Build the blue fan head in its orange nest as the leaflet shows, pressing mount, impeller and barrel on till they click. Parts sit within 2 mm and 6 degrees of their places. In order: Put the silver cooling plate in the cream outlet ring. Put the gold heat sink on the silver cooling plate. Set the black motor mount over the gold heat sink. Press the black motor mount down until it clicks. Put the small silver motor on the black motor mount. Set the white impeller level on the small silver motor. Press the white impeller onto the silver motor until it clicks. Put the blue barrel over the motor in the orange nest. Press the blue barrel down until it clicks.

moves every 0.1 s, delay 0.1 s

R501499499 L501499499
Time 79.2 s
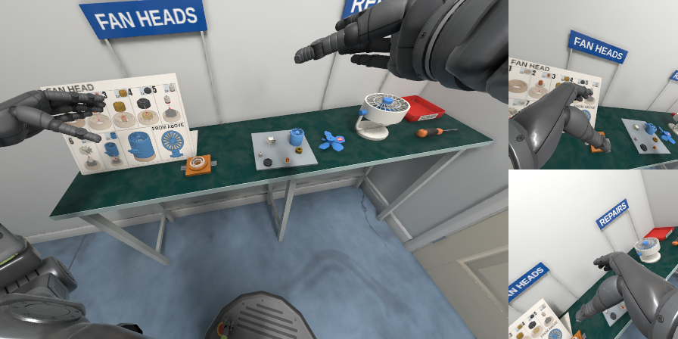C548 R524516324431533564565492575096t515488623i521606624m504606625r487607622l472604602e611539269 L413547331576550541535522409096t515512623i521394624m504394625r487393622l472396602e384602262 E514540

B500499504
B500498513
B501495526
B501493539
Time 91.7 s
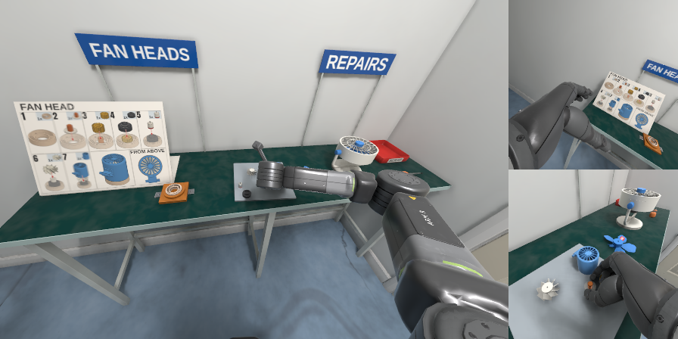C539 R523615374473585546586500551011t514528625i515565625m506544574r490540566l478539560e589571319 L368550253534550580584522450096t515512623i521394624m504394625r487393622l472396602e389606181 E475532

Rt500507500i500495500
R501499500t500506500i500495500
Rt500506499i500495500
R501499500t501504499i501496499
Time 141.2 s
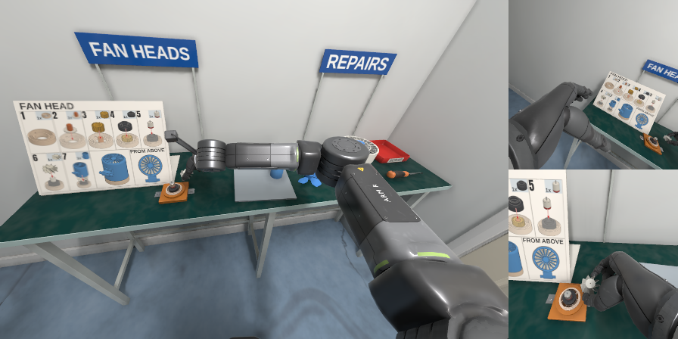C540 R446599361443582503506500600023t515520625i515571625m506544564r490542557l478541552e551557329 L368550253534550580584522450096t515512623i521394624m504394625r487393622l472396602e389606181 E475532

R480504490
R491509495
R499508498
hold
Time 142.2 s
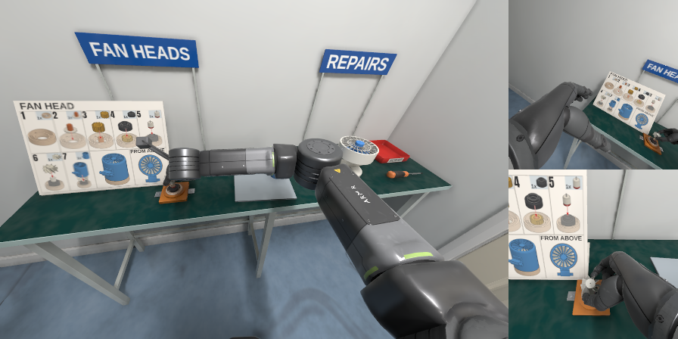C540 R435602356443582505510500600023t515520625i515571625m506544564r490542557l478541552e540559329 L369550253534550580584522450096t515512623i521394624m504394625r487393622l472396602e389606181 E475532

R502504500
R501506500
R501506500
R501504500
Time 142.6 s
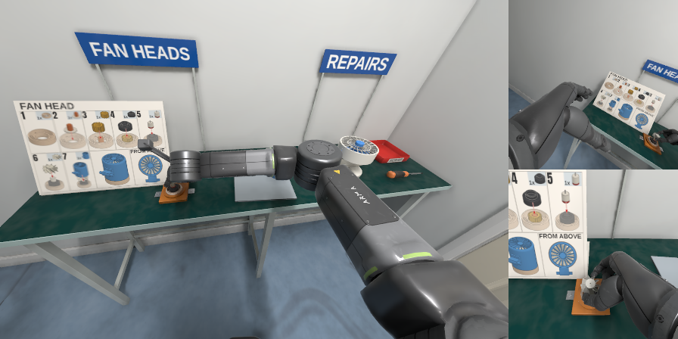C540 R436603356443582505510500600023t515520625i515571625m506544564r490542557l478541552e540560329 L369550253534550580584522450096t515512623i521394624m504394625r487393622l472396602e389606181 E475532

R501504500
Rt501510498r499501499l500501499
Rt500512498i500490499m500501499
R502502499t500514497i501488498 L501499500
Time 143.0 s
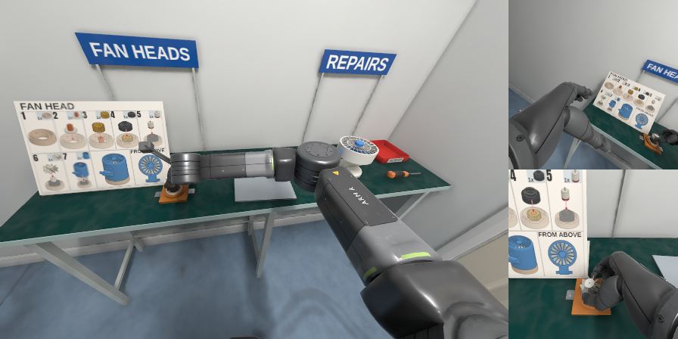C540 R435605357442582505510500600023t516520625i516570625m506544564r490542557l478541552e540561329 L369550253534550580584522450096t515512623i521394624m504394625r487393622l472396602e389606181 E475532

Rt499515497i501486497r500501499
Rt499511498i501488498
R501500500t500503499i501496499
R501499500t500499500i500501500r500499500
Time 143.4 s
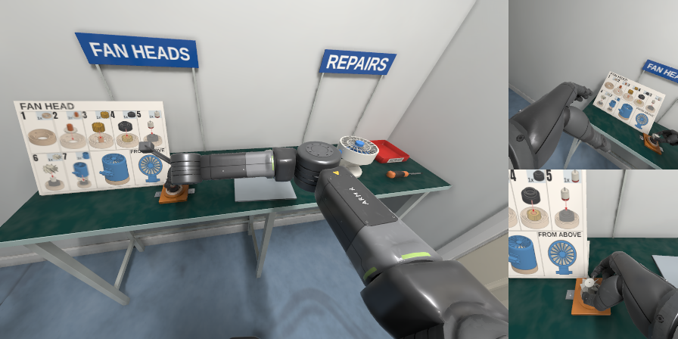C540 R435605357442582505510500600022t517521624i515571626m506545563r490543556l478542551e540561329 L369550253534550580584522450096t515512623i521394624m504394625r487393622l472396602e389606181 E475532

R501499499t500499500i500502500
R501498499t500498500i500502500
R501494499t500498500i500502500
R501490499t499494500i500506500m500499502r500500502l500499501
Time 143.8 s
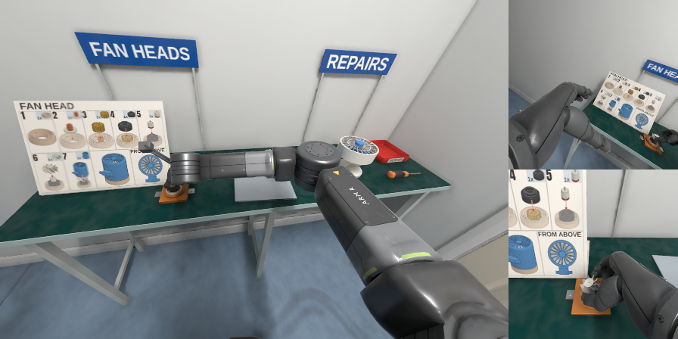C540 R436604356443582505510501600026t517518624i515573626m506545563r490542556l478542551e540560328 L369550253534550580584522450096t515512623i521394624m504394625r487393622l472396602e389606181 E475532

R502487500t499496500i500506500m500499505r500500504
R502486500t499498500m500500506r500499503l501498505
R501490500t499500500m500500506r500499506l501499504
Rm500500505r500499505
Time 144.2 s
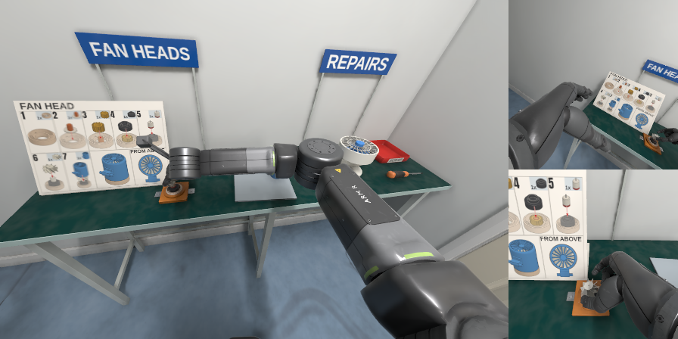C540 R436600356443582505510500600032t516514624i515579626m506544568r490541560l478540554e540558329 L369550253534550580584522450096t515512623i521394624m504394625r487393622l472396602e389606181 E475532

Rt499500500m500499505r500499504l500500502
Rr500500502
Rr500500502l500500502
hold
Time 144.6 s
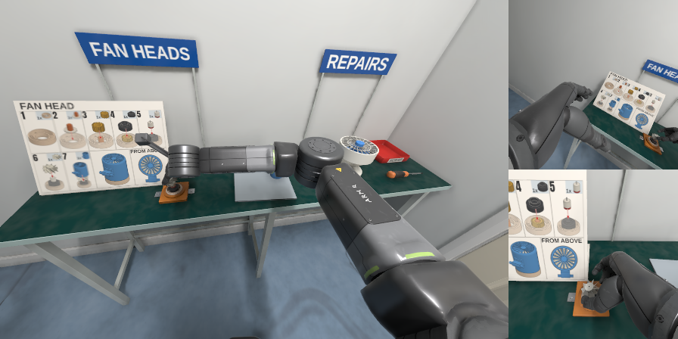C540 R436599356443582505510500600032t515514624i515579626m506543574r490540565l478540557e540558329 L369550253534550580584522450096t515512623i521394624m504394625r487393622l472396602e389606181 E475532

R502499499l500500502
R503499500
hold
Rl501499501
hold
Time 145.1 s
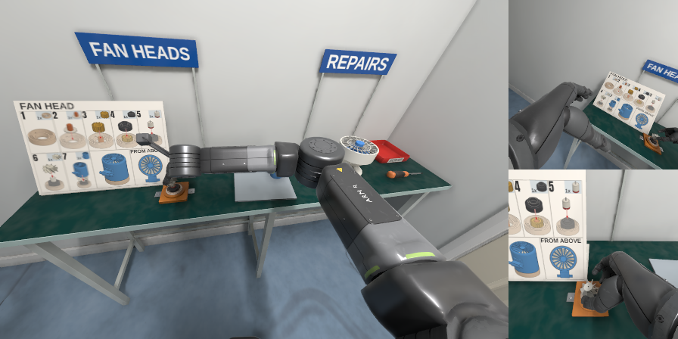C540 R436600357443582505510500600032t515514624i515579626m506543574r490540566l479539560e541558329 L369550253534550580584522450096t515512623i521394624m504394625r487393622l472396602e389606181 E475532

hold
Rt500505500i500495500
hold
Rt500505500i500494500
Rt500504500i500494500
Rt500504500i500494500
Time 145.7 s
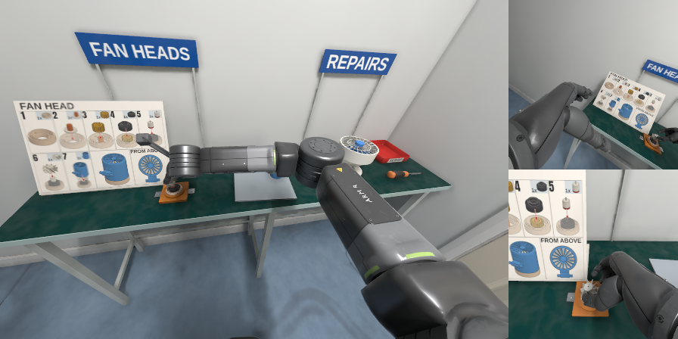C540 R436600356443582505510500600023t515520624i515573626m506543574r490540566l479539560e541558329 L369550253534550580584522450096t515512623i521394624m504394625r487393622l472396602e389606181 E475532

Rt500504500i500494500
Rt500504500i500494500
Rt500504500i500494500
Rt499504500i500494500
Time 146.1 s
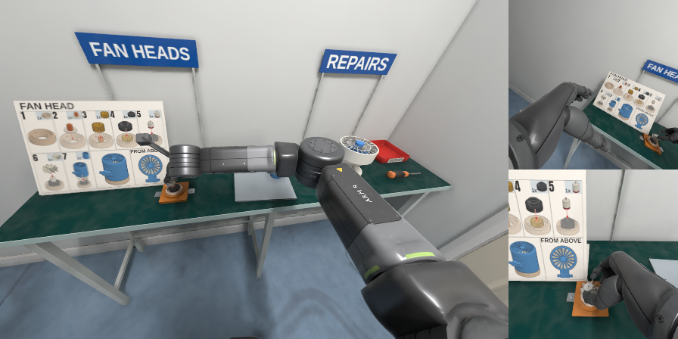C540 R436600356443582505510500600016t515524624i515566626m506543574r490540566l479539560e541558329 L369550253534550580584522450096t515512623i521394624m504394625r487393622l472396602e389606181 E475532

Rt500504500i501494500
Rt500505500i501494500
Rt500505500i501494500
Rt500505500
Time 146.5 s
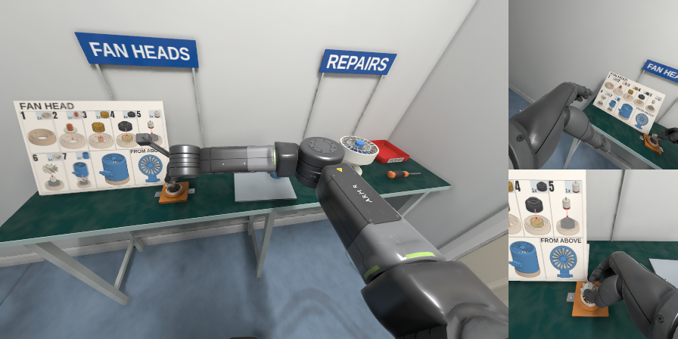C540 R436600356443582505510500600007t515529624i516559626m506543574r490540566l479539560e541558329 L369550253534550580584522450096t515512623i521394624m504394625r487393622l472396602e389606181 E475532

Rt500505500
Rt500505500
Rt500505500
Rt500504499i500496499l500500499
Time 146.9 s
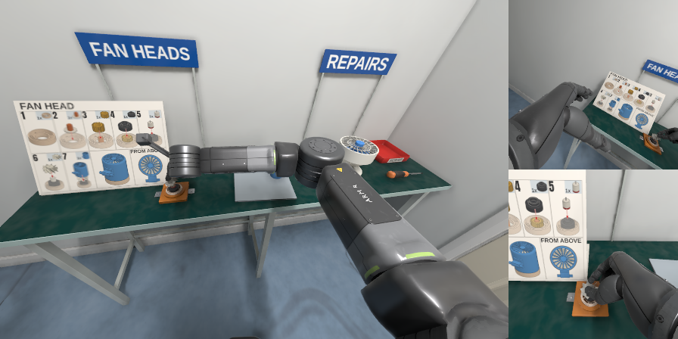C540 R436600356443582505510500600000t515536625i516556626m506543574r490540566l479539560e541558329 L369550253534550580584522450096t515512623i521394624m504394625r487393622l472396602e389606181 E475532

Rt500502500i499500500l500500499
R501500499i500501500l501500500
R501502498l500500501
R501503498
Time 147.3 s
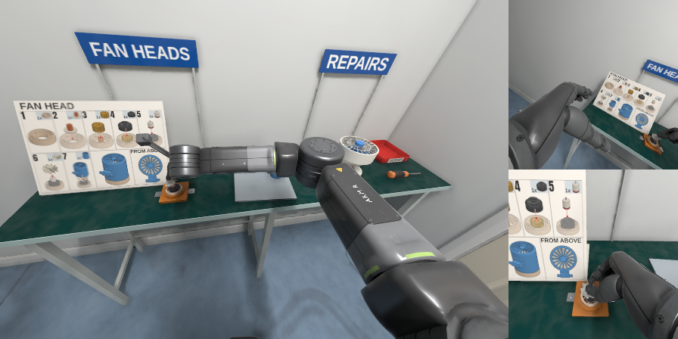C540 R436600356443582505510500600000t515538624i516555626m506543574r490540566l479539559e541558329 L369550253534550580584522450096t515512623i521394624m504394625r487393622l472396602e389606181 E475532

R501503499
R502502499
R503503499t499500500
R503504499i499500500
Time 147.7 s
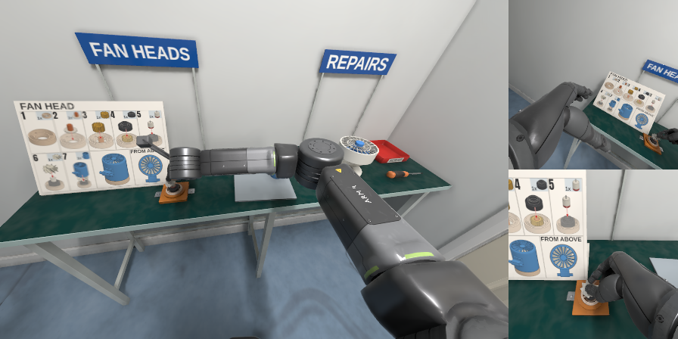C540 R436601356442582505510500600000t516538625i517556626m506543574r490540566l478539560e541559329 L369550253534550580584522450096t515512623i521394624m504394625r487393622l472396602e389606181 E475532

R503505499
Rt497500500
hold
R501504499500500499500
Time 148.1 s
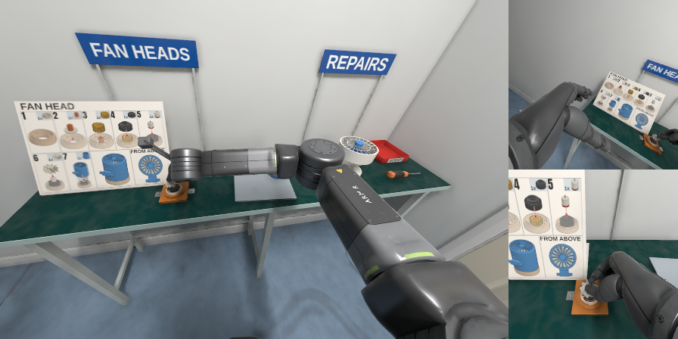C539 R436601356442581506510500600000t517538625i516556626m506543574r490540566l478539560e541559329 L369550253534550580584522450096t515512623i521394624m504394625r487393622l472396602e389606181 E475532

hold
Rt496501499
hold
R502504500
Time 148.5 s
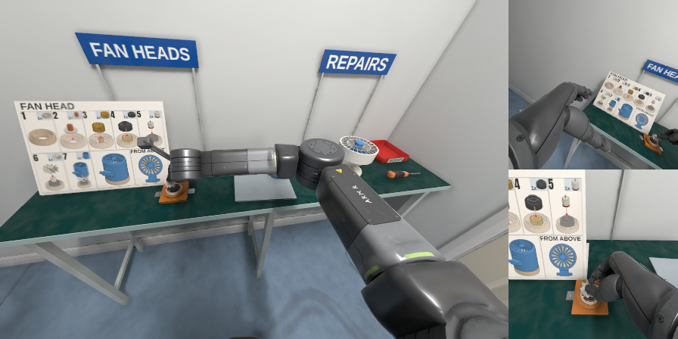C539 R436601356442582506510500600000t516538624i516556626m506543574r490540566l478539560e541559329 L369550253534550580584522450096t515512623i521394624m504394625r487393622l472396602e389606181 E475532

R503504500
Rt496501500
R503504500
R503504500
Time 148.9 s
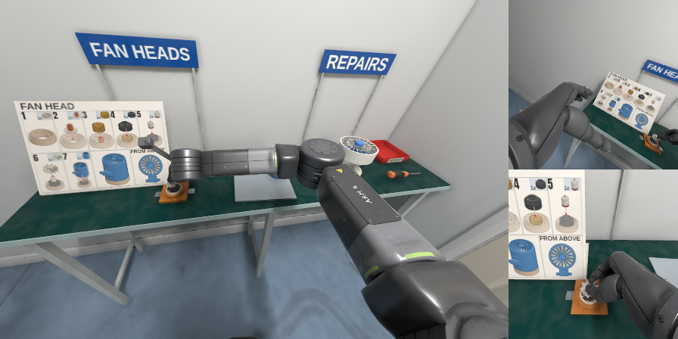C539 R437601356442582506510500600000t515538624i516556626m506543574r490540566l478539560e541559329 L369550253534550580584522450096t515512623i521394624m504394625r487393622l472396602e389606181 E475532

hold
hold
hold
hold
R501504501t497500499
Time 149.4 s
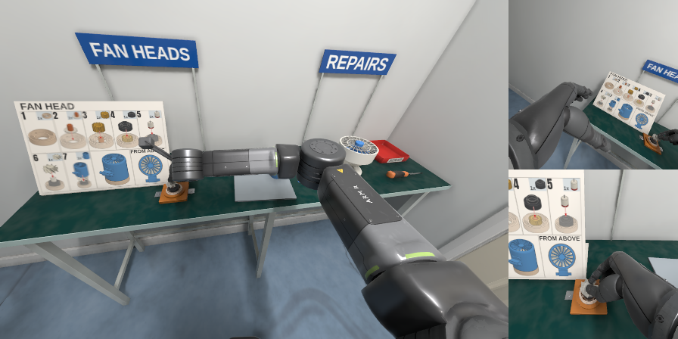C539 R437601356442582506509500600000t515538625i516556626m506543574r490540566l478539560e542559329 L369550253534550580584522450096t515512623i521394624m504394625r487393622l472396602e389606181 E475532

hold
R500504501
hold
Rt498501500
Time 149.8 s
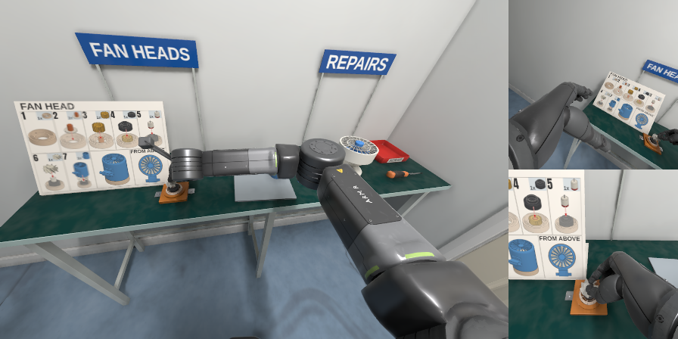C539 R437601356443582506510500600000t514537624i516555625m506543574r490540566l478539560e541559329 L369550253534550580584522450096t515512623i521394624m504394625r487393622l472396602e389606181 E475532

hold
hold
Rt498501500i499502500
Rt498499500i499504500
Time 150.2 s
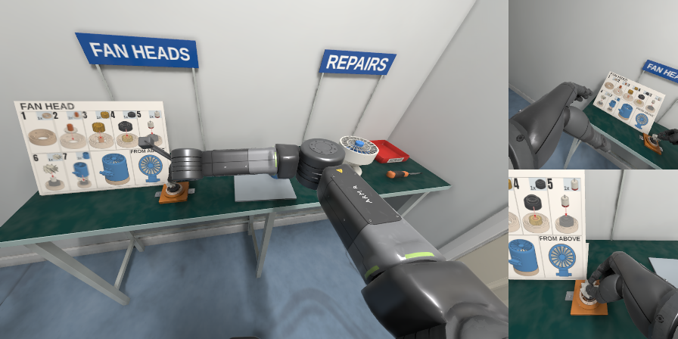C539 R437601356443582506509500600000t514537624i516555625m506543574r490540566l478539560e541559329 L369550253534550580584522450096t515512623i521394624m504394625r487393622l472396602e389606181 E475532

R501501500t498492500i498511499
R501498500t499484500i498519499
R501495500t499476500i498526499
R500494499t500472498i499528498e498494500
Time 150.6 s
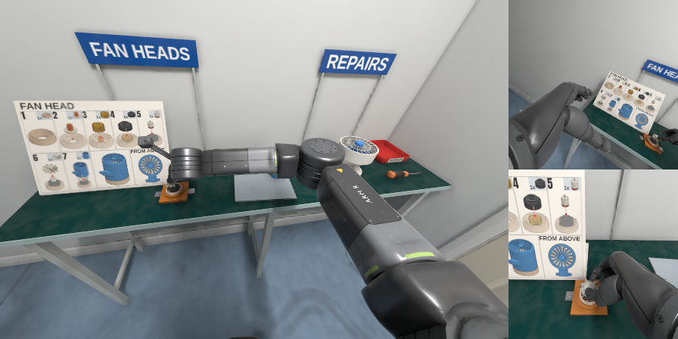C540 R437601356443582505510500600020t513523624i515573624m506543574r490540566l478539560e541558329 L369550253534550580584522450096t515512623i521394624m504394625r487393622l472396602e389606181 E475532

R499495499t501486499i500513500e497494500
R499496499t501497500i501501502
Ri501494502
Rt501503501
